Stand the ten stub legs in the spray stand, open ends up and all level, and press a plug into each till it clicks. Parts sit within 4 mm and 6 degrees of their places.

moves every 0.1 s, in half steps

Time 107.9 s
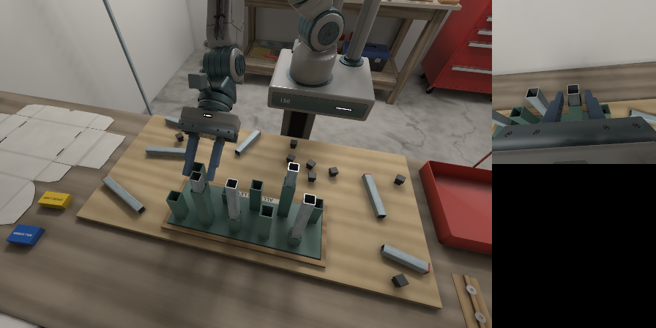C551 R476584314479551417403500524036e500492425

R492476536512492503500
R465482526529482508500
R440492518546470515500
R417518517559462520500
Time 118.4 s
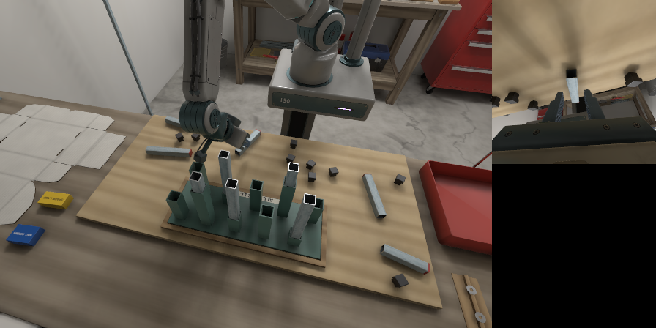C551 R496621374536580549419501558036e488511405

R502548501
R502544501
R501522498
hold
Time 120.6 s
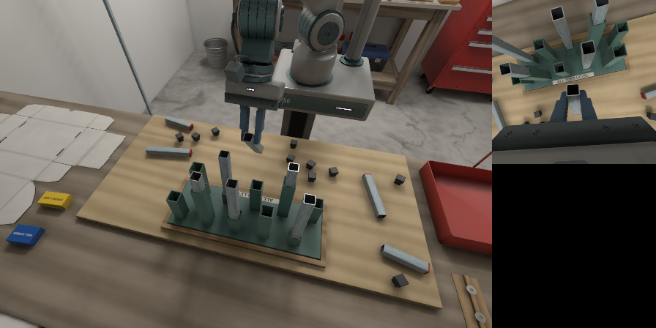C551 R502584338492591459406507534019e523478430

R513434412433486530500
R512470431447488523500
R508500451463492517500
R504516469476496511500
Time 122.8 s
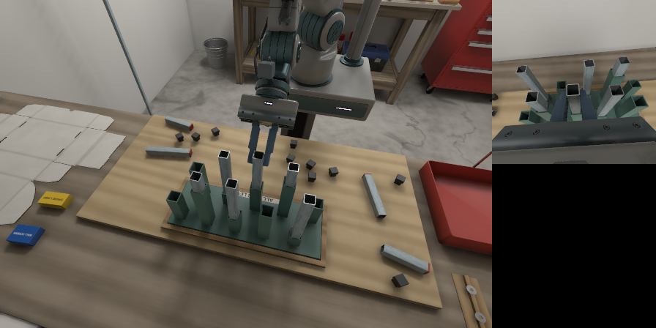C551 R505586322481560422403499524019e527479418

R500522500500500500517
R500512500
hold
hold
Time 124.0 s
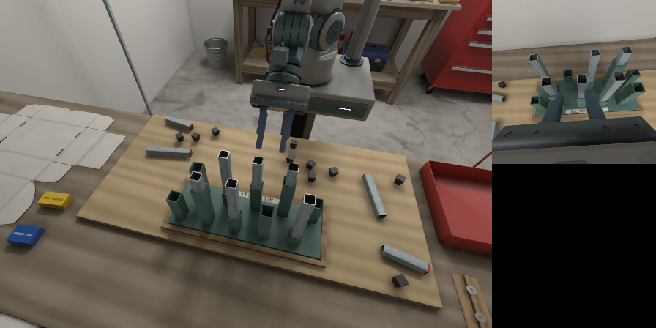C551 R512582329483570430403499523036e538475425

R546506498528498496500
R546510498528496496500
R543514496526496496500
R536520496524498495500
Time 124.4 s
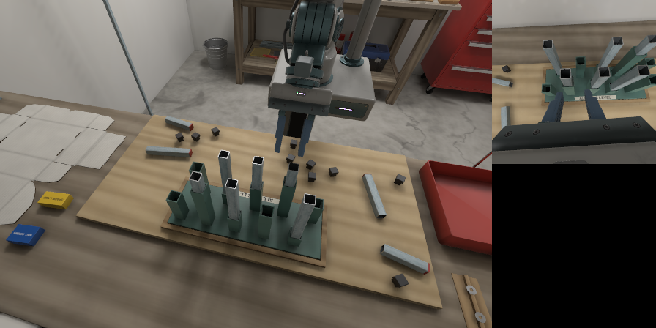C551 R521584328486581443402497520036e545474421

R536522496523498497500
R538520497525498497500
R545522497529498497500
R570538495544496493500
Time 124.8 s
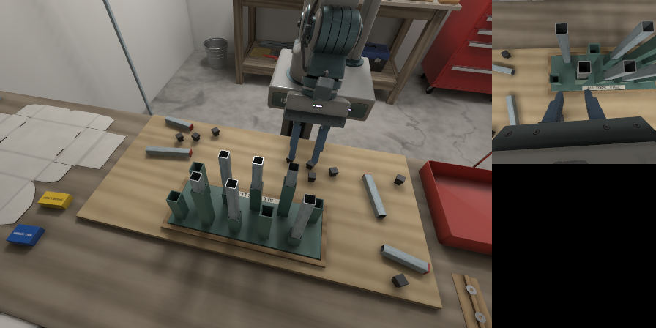C551 R530589328489592461402496518036e548476415

R597554491560494491500
R613562489569494490500
R615562490572494489500
R613560493570494488500
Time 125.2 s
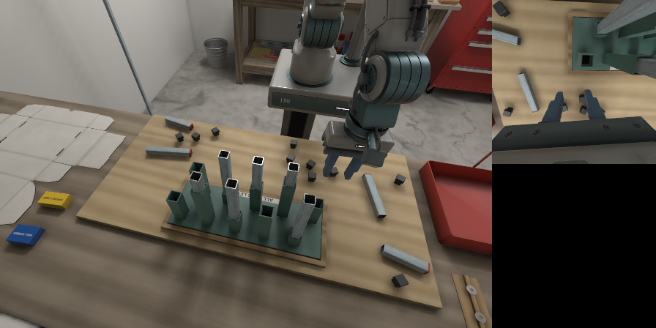C551 R549599326495600500401495513036e550488391

R612562493570494488500
R610560492570494488500
R605558492566494489500
R584554496554494490500
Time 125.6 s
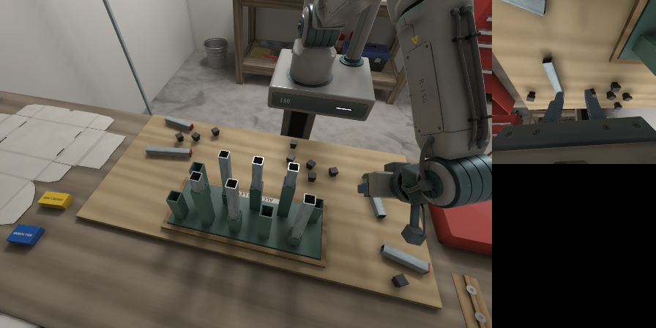C551 R575613324502584554400499506036e557515364

R559548499538496492500
R529532499521498496500
R509516499
hold
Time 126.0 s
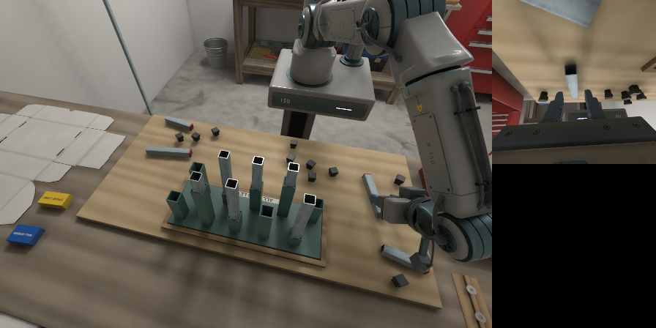C551 R583620324503573569400501503036e561532356

R500500500
hold
hold
R500526500
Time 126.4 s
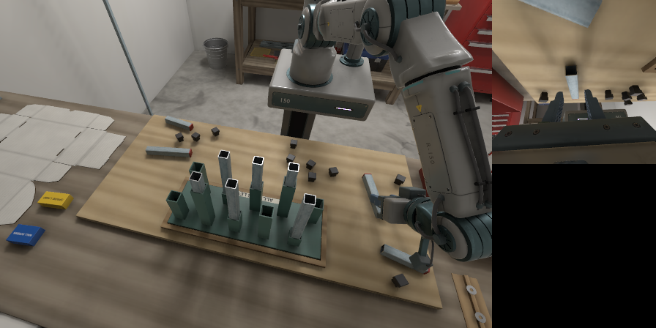C551 R583621324503573568400501503036e561531356

R500548500
R500544500
R500522500499500502464
hold
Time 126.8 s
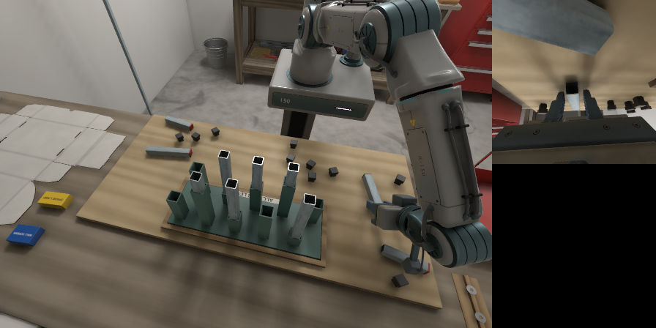C551 R584628324502573568400500503019e562536354

hold
hold
hold
R493494501496500498500
R481484505494502500500
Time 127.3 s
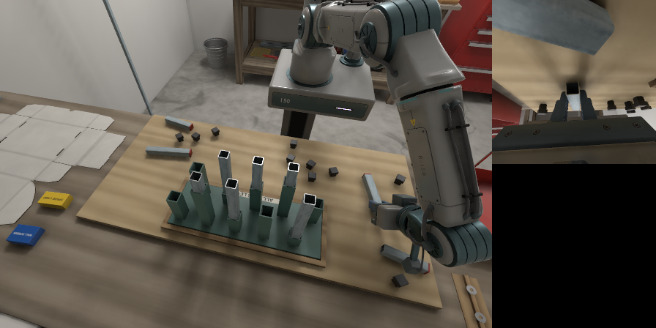C551 R583628324502573568400500503019e562535354

R456458512484502502500
R429434518476502505500
R410414523470504505500
R401408523467504506500
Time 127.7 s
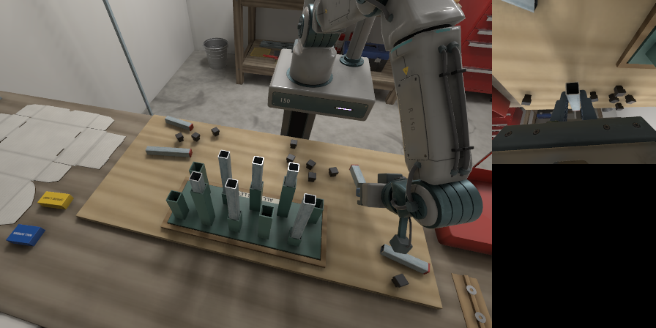C551 R573619327502582558400499505019e555515364

R399406523465504505500
R402406522465504505500
R402406517465504505500
R401406515466502508500
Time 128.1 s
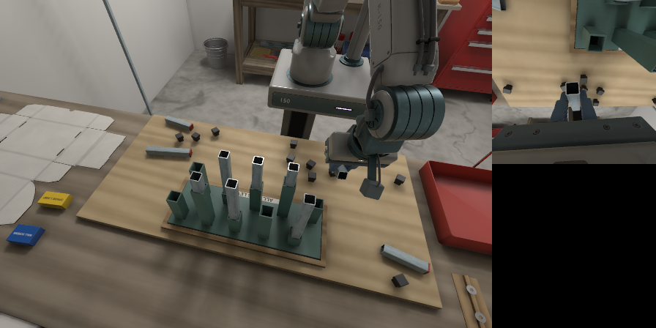C551 R549597331501595531400498509019e547492386

R401406513466504508500
R401406508465504505500
R401408504465504505500
R400408499465504505500
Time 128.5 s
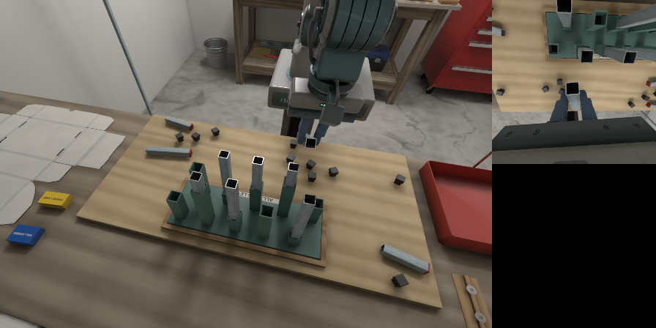C551 R528577333497600506401497513019e544480406

R402408496465504505500
R401408493465504507500
R401410489465504507500
R402418485465504505500
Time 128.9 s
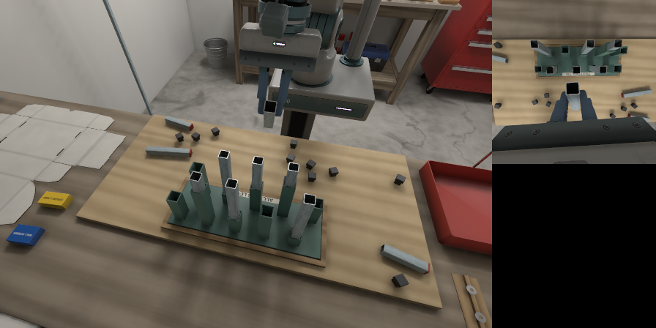C551 R507558331493598480401497516019e544475420

R402444480465504505500
R402474476465504507500
R403514472465502507500
R402546470465502505500
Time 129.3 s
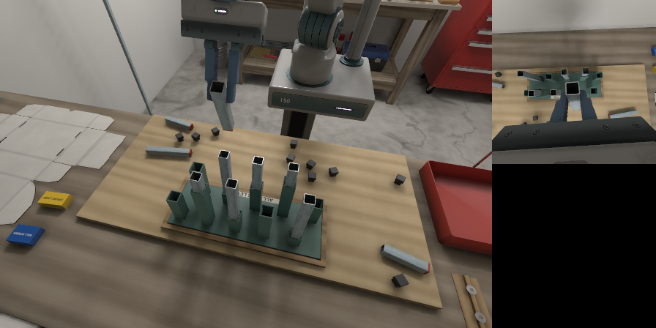C551 R489550327490591459402497519019e540475422

R400570469464504504500
R403578468463504506500
R410582471467504506500e397536491
R420582473472504505500
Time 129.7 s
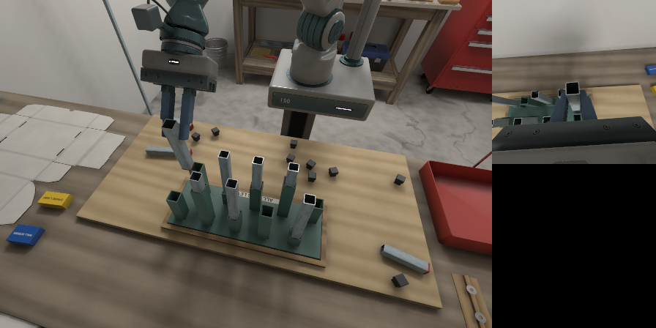C551 R467567319485575436402499522019e523481417

R444576483480504502500
R472566490488502502500
R493544495
R502524496498500499500
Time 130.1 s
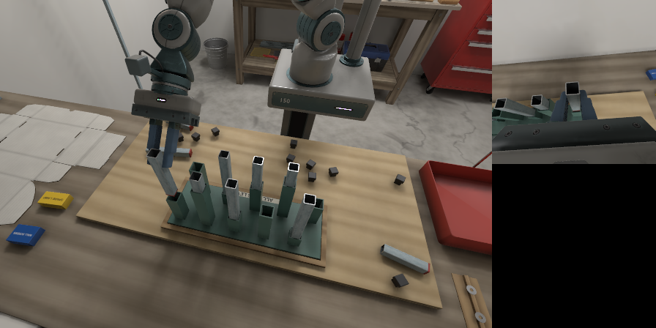C551 R458579317482569429403500524019e505489420

hold
R504502500
hold
hold
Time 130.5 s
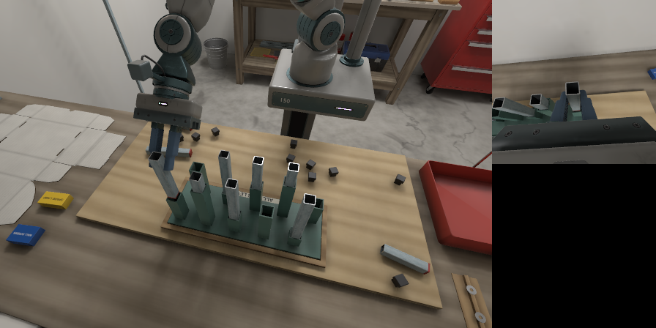C551 R459581316483568429403500524019e504490420

R500506500
R499512497499498502500
R498516499
R500516500
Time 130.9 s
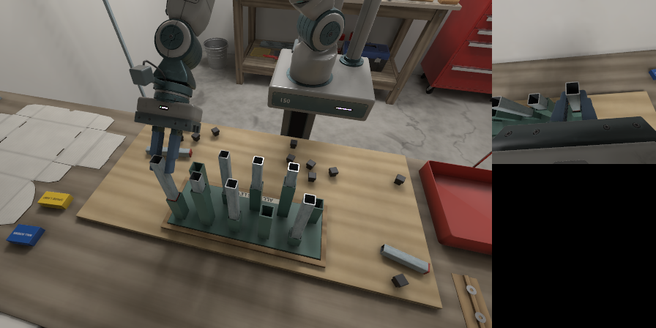C551 R458583316483568429403500523019e501491421

R502514501
hold
hold
R500502500
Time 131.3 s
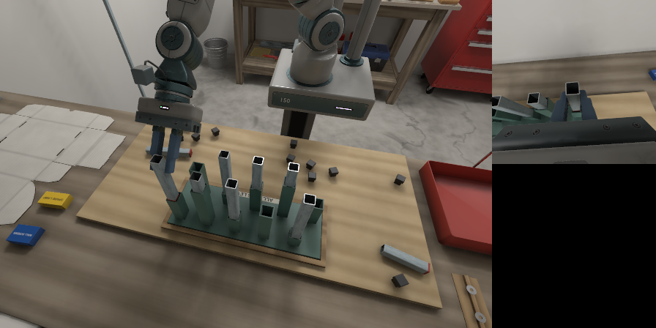C551 R458583316482567428403500523019e500492423

R500494500
R500492500503500499500
R503492499
hold
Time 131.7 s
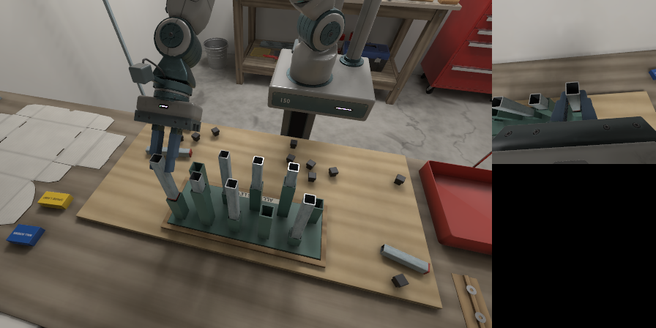C551 R459582316483568429403500523019e503491421

hold
R499498502
hold
R499500502
